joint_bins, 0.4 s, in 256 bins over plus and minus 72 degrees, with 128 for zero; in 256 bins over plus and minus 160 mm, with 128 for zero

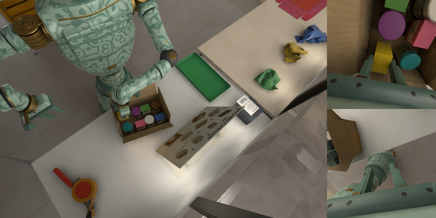R joints 91 84 -75 127 -108 105 12, 358 -317 1042, 1 26 -97, -1 -97 -26, 40. L joints 71 6 -85 91 -145 101 132, 411 -65 856, -2 -15 -99, 99 -16 1, 37. Torso joints 322. Base. Camera 811 -87 1765, -32 23 -92, 50 86 5

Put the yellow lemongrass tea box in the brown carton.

128 128 128 128 128 128 128 92 124 127 126 123 126 123 127 120 128 128 128 128
